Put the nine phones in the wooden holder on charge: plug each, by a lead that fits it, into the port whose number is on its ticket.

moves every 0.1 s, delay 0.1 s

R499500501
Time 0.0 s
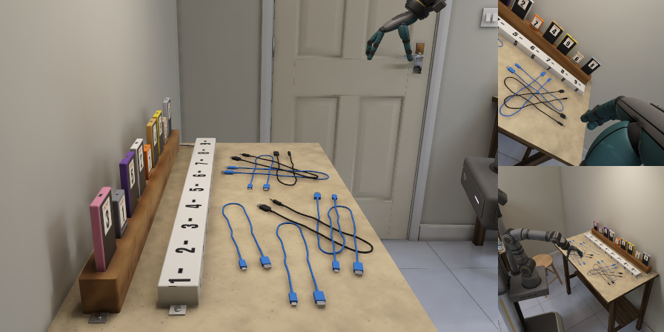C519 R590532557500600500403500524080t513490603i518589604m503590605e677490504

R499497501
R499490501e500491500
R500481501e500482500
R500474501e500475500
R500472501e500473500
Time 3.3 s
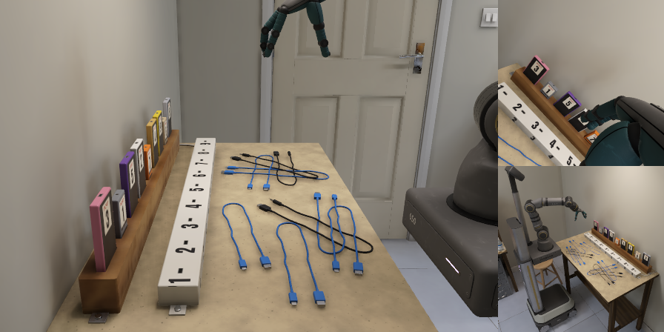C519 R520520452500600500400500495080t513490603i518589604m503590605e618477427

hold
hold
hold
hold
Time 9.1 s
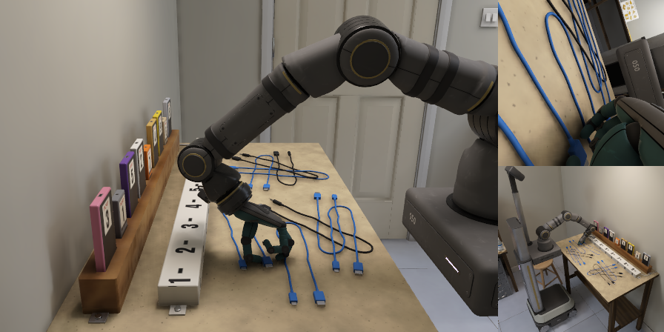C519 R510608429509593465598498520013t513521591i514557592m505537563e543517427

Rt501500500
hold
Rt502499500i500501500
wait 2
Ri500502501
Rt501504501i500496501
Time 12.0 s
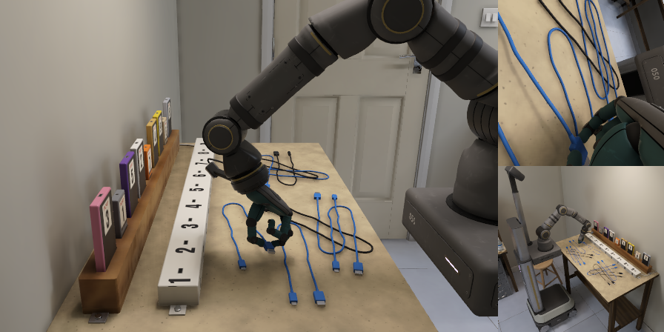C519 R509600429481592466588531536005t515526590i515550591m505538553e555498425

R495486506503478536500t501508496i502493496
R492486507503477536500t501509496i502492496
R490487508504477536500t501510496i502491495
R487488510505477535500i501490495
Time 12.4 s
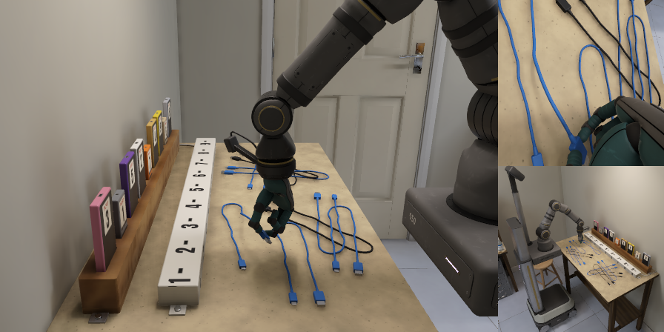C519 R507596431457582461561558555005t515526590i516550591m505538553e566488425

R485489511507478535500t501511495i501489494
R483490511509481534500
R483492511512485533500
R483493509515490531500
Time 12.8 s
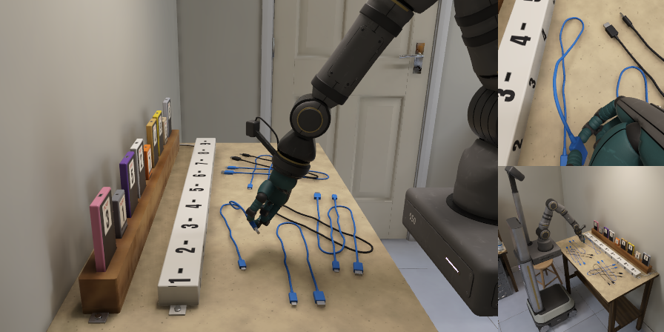C519 R501592434439564453519569570005t515526590i515550591m505538553e574483429

R484494508519494529500
R485494506523498528500
R485495507527502527500e478521450
R485497506531506525500
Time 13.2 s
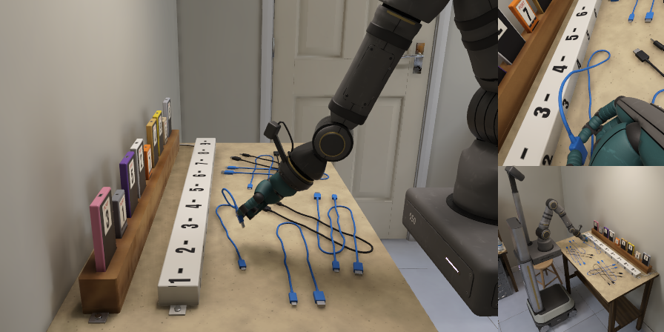C519 R496589436423550460492554584005t515526590i515550591m505538553e572484424

R485500504534508523500
R486503501536510520500
R489506500535511517500
R493506499525509511500
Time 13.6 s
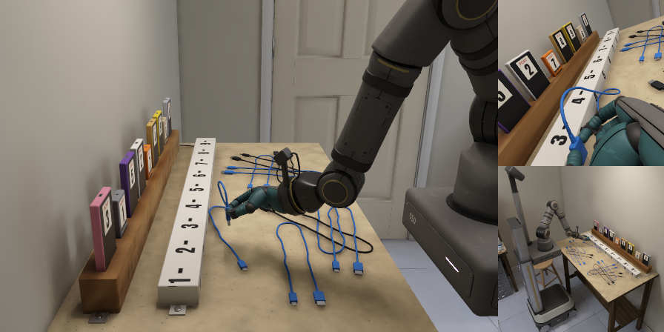C519 R490589438409539484490517598005t515526590i515550591m505538553e564496405

hold
Rt501509496i502491495
R499501500501501501500t500506498i501494497
Rt500505499i501495498
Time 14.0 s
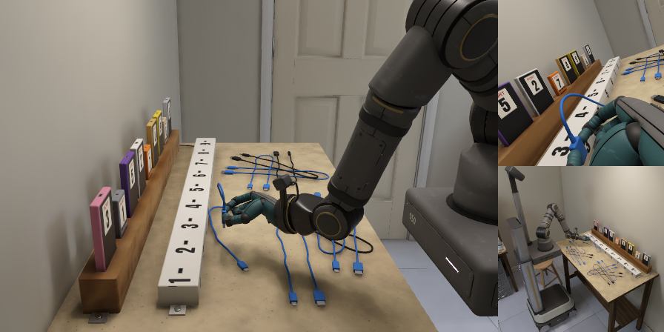C519 R489590439406534496496500600005t515526590i516550591m505538553e561506396

Rt500505498
hold
R500500501
R495500498500501500500t500508497i501492496
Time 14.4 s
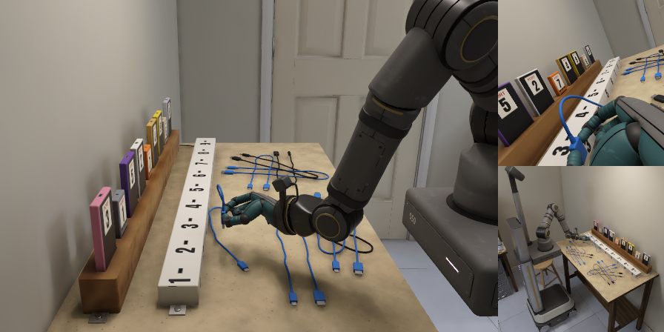C519 R489590438406533496496500600005t514526590i516550592m505538553e561506395

R487500493t501510495i502490494
R479501488499502500500t501511495
R475501485i501489494
R473501484499502499500
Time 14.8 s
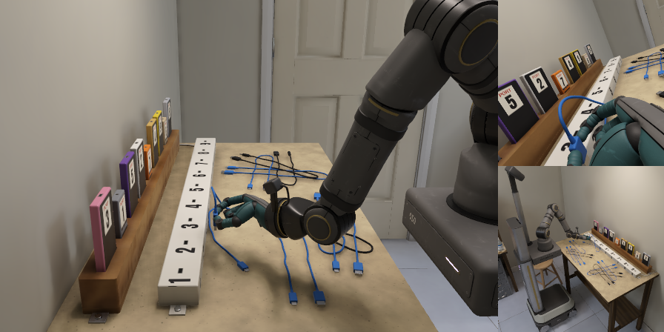C519 R485591436406533498498500600005t514526590i517550592m505538553e561507395

R473501484499502499500
R475502487499502499500
R480504492
R487505497
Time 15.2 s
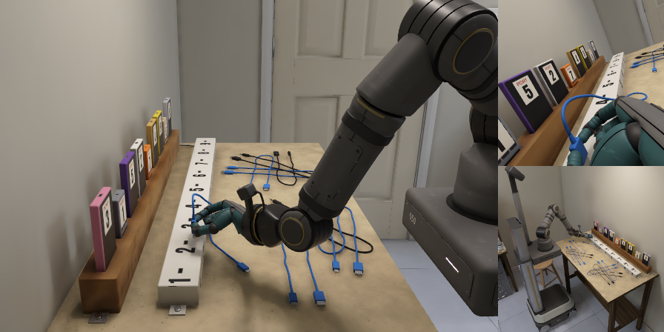C519 R476591430406534500500501600005t514526591i515550592m505538553e559510395

R493504500
hold
hold
hold
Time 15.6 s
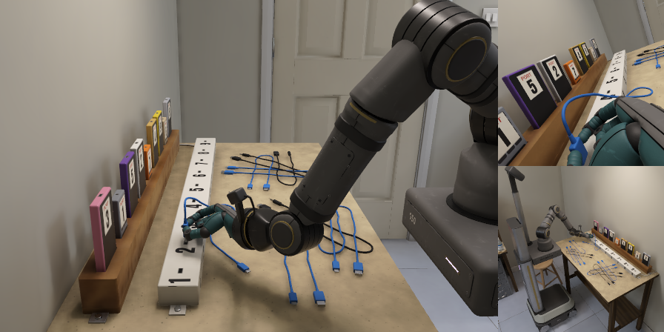C519 R473592430406534500500501600005t514526591i515550592m505538553e557512395

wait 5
R499500501501500500500
R499501501502500500500
R499503501
R500505500
hold
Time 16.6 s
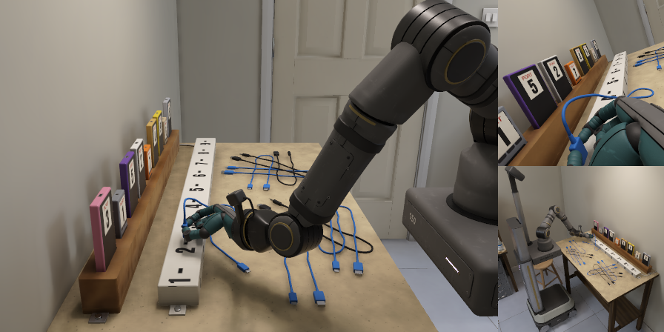C519 R473593430406534500500499600005t514526591i515550592m505538553e557513394

R500503501501500500500
R499502501
R499502501501500500500t501512494i502488493
R499502501t501514493i503486492
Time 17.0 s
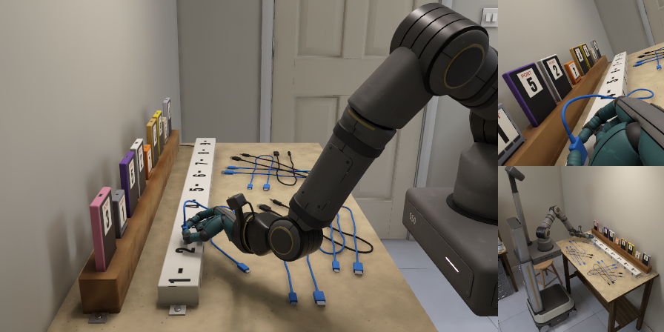C519 R473594430406534501500498600005t515526591i515550592m505538553e557514394

Rt502517491i504484490
Rt502519490i504482488
Rt502521488i504481486
Rt502523486i505479485
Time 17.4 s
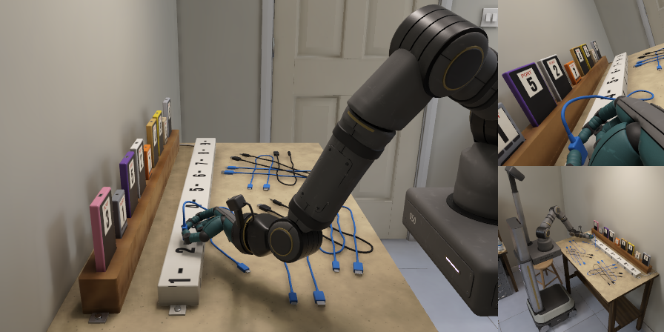C519 R473594430406534501500498600005t515526591i515550592m505538553e557514394

hold
hold
hold
hold
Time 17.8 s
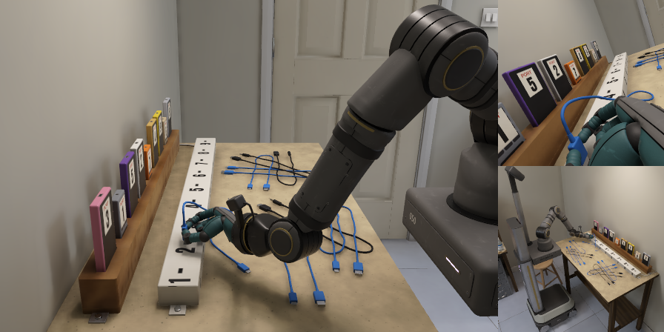C519 R473594430406534501500498600005t515526591i515550592m505538553e557514394

hold
R500501500502497503500
R500501499504495505500
R500502499505495505500
R500504500504497503500
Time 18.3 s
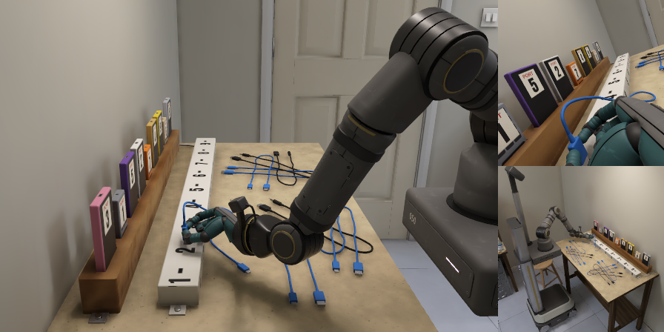C519 R473594430405532499498496600005t515526591i515550592m505538553e557516393

R500505500503499502500
R499505500503499501500
R499506500503499500500
R499506500
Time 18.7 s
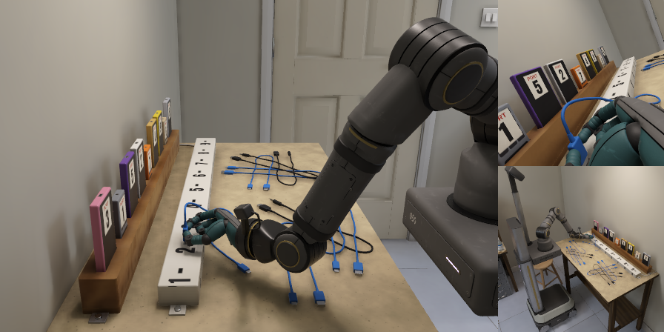C519 R473594430404528498496491600005t516526591i515550592m505538553e556518392

R499507501
R499507501
R499508500
R499508500
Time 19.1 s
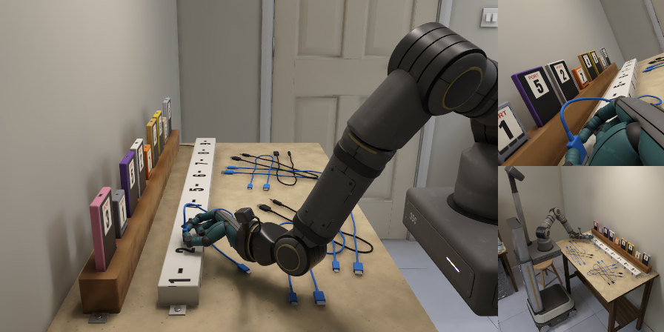C519 R473595430404528498495490599005t517526591i515550592m505538553e556520392

R499508500
R499507500
R499506500
R499507500
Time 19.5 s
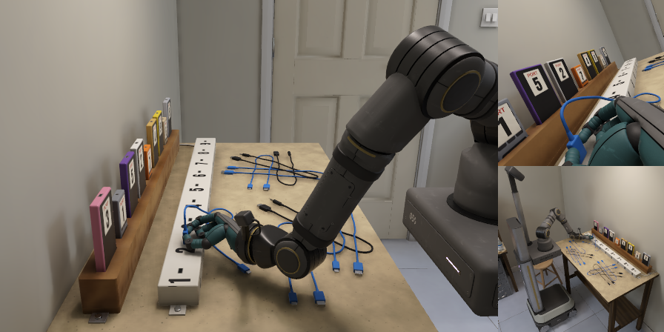C519 R473596430404528498495490599005t517527591i515550592m505538553e555520392

hold
hold
Rt498522486i505479484
Rt500522486i505479485
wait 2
R499502500498500499500t499512494i502488494
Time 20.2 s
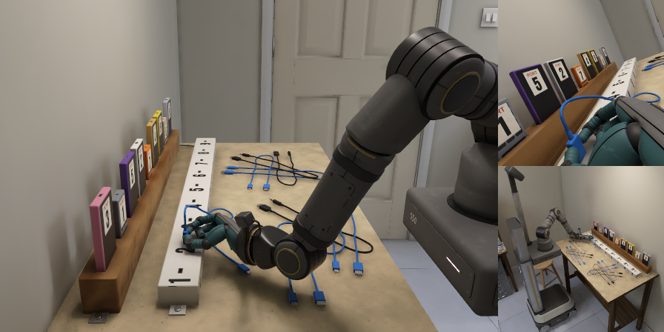C519 R473597430404528498495489599005t518527591i515550592m505538553e555521392

R499499500495500499500t499500500i500499500
R499496500493500499500t499499500i500501500
R500495500493500500500t500498500i500502500
R510493501495500500500t500498500i500502500
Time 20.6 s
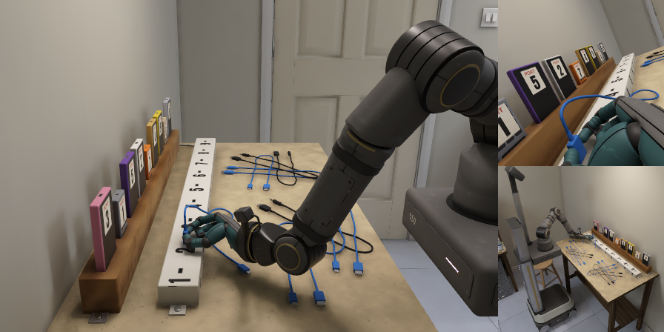C519 R473596430404529497495495600006t518525591i515551592m505538553e556519392

R521492501496500500500t500497500i500502500e511485497
R527491501496499498500t498495500i499506499m500499503
R526492501492497495500t497497500m500499506
R519494502485494488500i499503500m500499506
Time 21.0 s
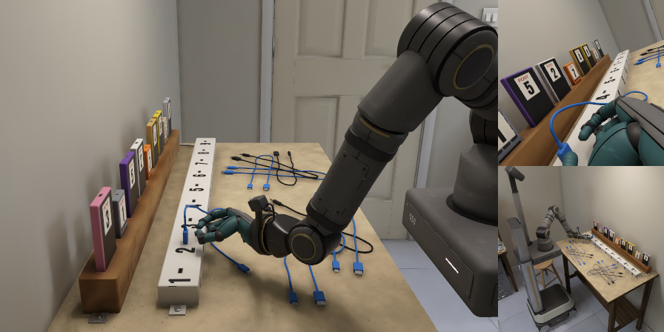C519 R481593430405531494494501600013t516521591i514557591m505537556e560511393

R513495503477491482500i500501500m500500505
R508496503473489477500m500500504
R507497503471489474500
R507497502473490472500
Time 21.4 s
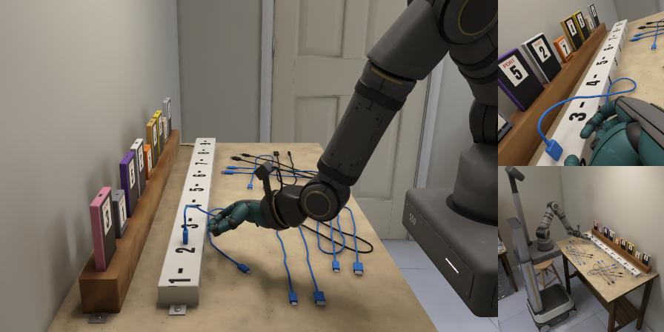C519 R484593430414545476487527595013t515521591i514558591m505536561e563500401

R507496502475491471500
R506495502478492471500
R506495502481493471500
R506496501483494471500
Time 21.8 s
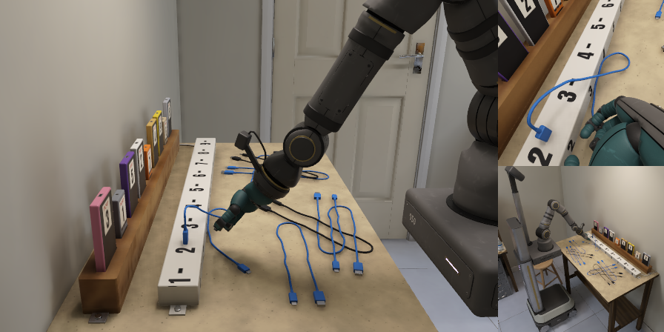C519 R487593429435560454493556582014t515521591i514558591m505536562e567489419

R506496499485495471500
R507496497487496471500
R509497495490498470500
R511498492495502468500
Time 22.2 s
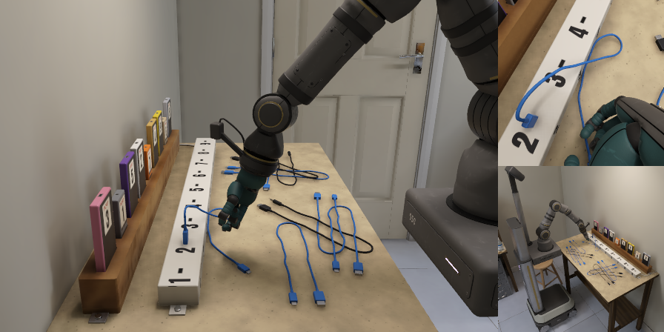C519 R491592428459569440510568572014t515521591i514558591m505536562e567488428

R513500490500507465500
R513502489507511464500
R511504490512513464500
R508506491516514465500
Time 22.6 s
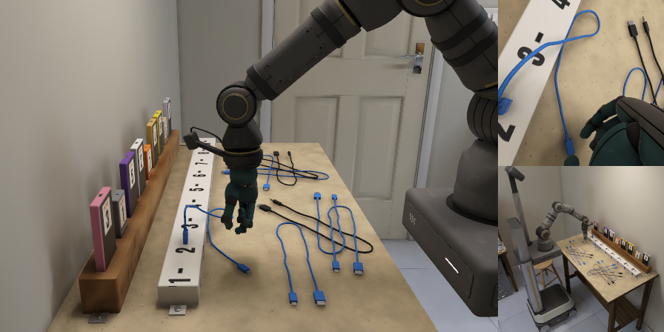C519 R496592425484581443541557571014t515521591i514558591m505536562e560493425

R506508492518515466500
R504509494519515468500
R502510495519514471500
R502514496516511476500
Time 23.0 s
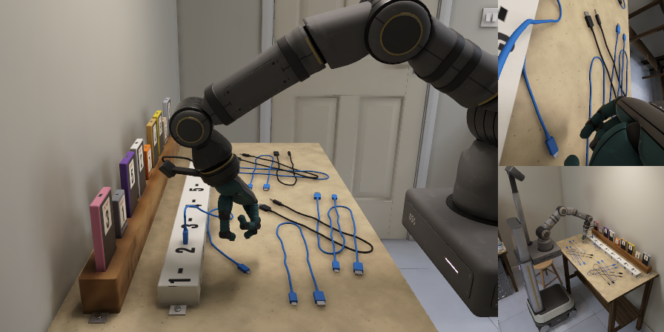C519 R498595423510592462569521569014t515521591i514558591m505536562e549508418

R502517497512508483500
R502514499507505490500
hold
hold
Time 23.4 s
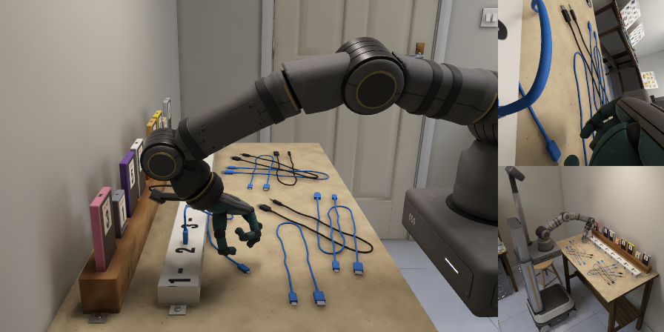C519 R499600423524593474577498564014t515521591i514558591m505536562e542525417

hold
R500500500
hold
R500505500t499502499i500499500
R500514501499501500500t500506498i501495498m500500499
R500520501t500502499i500499499m500500501
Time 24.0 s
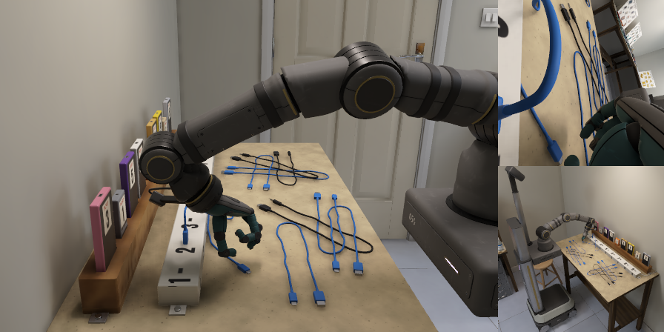C519 R499600423525593474577497564013t515521591i514558591m505536562e542527417

R500520501t501505498i501495498m500500499
R500516501t500499501i500501501m500500501
R500512501t500501500i500498500m499500500
R500508501t499498501i499502501m500500501
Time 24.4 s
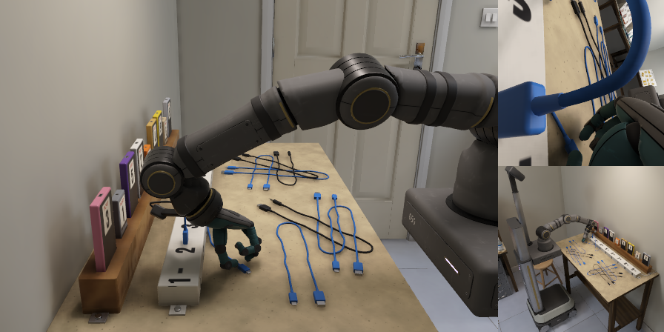C519 R499607423525593473578497563007t515525590i515554590m505536562e540532418

hold
Rt500498501i500501501
hold
Rt500497502
Ri499502502
Rt501500501i500499501
Rt500503501i500496501
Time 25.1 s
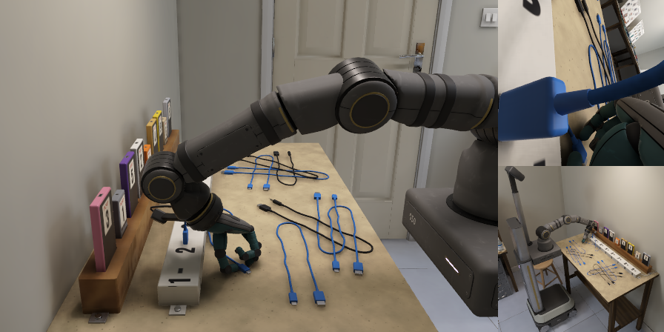C519 R499608423524593473578498563008t514525590i515554591m505536562e540532418

hold
Rt500504501i500496501
Ri501496500
Rt501502500i501495500
Rt501497500i500499500
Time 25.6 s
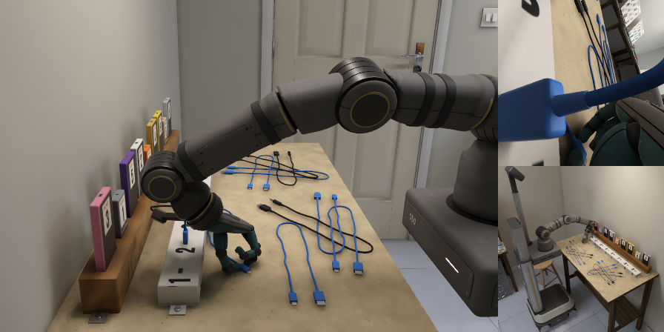C519 R499608423524593473578498563003t514528591i515551591m505536562e540532418

Rt501500499i500498499m500500499
Rt501504498i500496498m500500497
Rt501506497i501495497
Ri501495498m500500497
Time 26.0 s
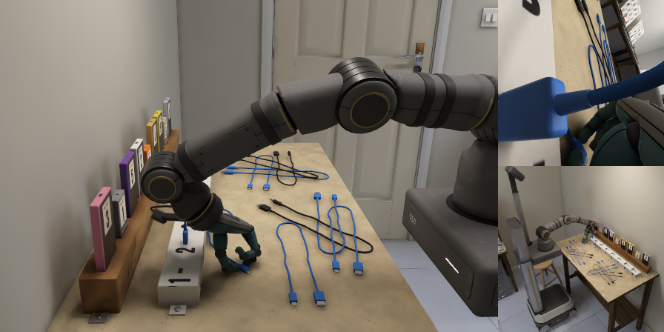C519 R499608423524593473578498563002t514528589i515549590m506536561e540532418

Rt501506498i501494498m500500497
hold
Rm500500497
hold
hold
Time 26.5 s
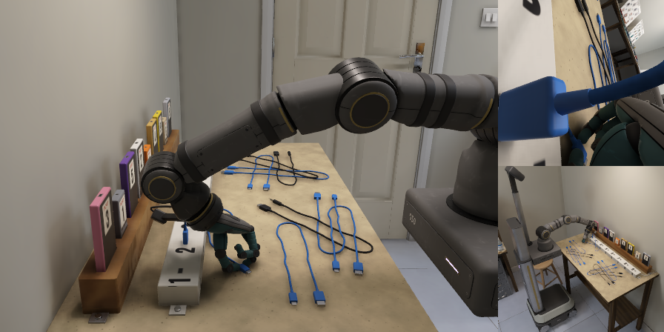C519 R499608423524593473578498563002t514528589i515549590m506537556e540532418

R500490501500500501500t502509496i502491496m500500498
R499477503499499503500t502510496m500500498
R498464509498496511500t501509497i501492497
R497457518498493518500t501505498i500495498m500501498
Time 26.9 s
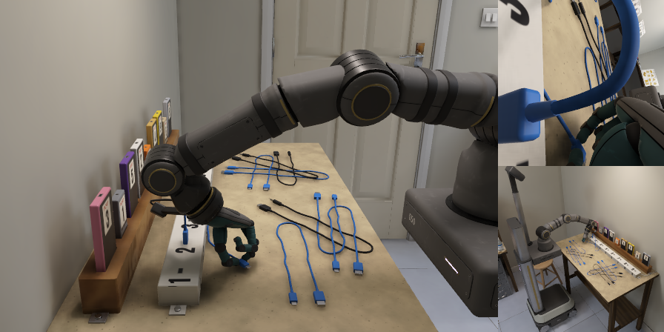C519 R499604423522594473577500563002t514528590i517549591m506537554e541529417

R495455532497490526500t501504498i500496498
R492456544498487531500t501505497i500495497
R490459554498485533500t501507497i501494497
R488462558500484534500i501493496
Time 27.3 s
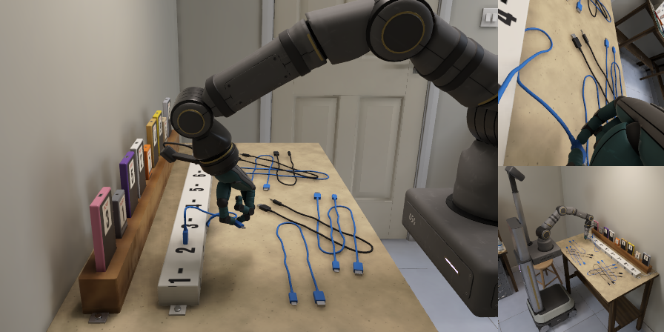C519 R495588436493595470563527573002t514528590i515549591m506538552e553501419

R487464559501484535500t501509496i501492496
R487465560503484536500t502510495i502491495
R487465559505485536500i502490495
R487466559508486536500t501511495
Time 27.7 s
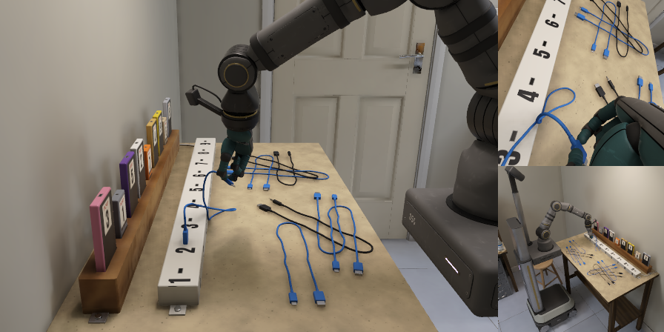C519 R490578454465588467537545581002t515528590i516548591m506538552e564490425

R486467557510488536500
R485468555513490536500
R482470550516493535500
R476474544518496534500
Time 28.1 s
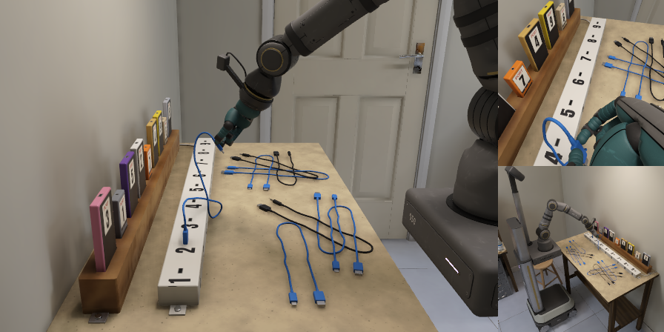C519 R484566472437571469506544589002t514528590i515548592m506538552e574483432

R465481531520499532500
R455489519522502530500
R448497507525505529500
R449502500526507526500
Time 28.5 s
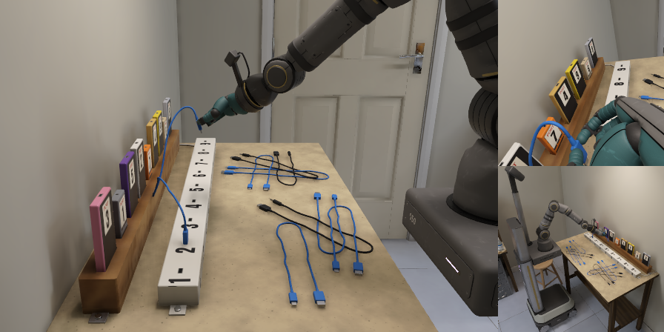C519 R472560483415549482492522597002t514529590i515548592m506538552e571485435

R463502497520506519500
hold
R492500498504502505500
Rt502507497i502492496
